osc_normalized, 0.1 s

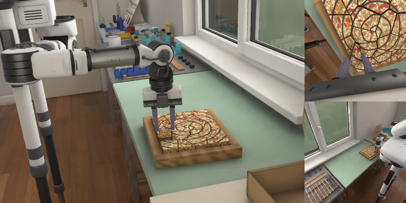R 526 -322 84, 1 0 -100, 97 -23 1, 37. Base. Camera 320 -1262 542, 17 92 -37, 98 -21 -7

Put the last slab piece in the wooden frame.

[-0.001, 0.000, -0.014, 0.000, 0.000, 0.000, 0.37, 0.000, 0.000, 0.000]
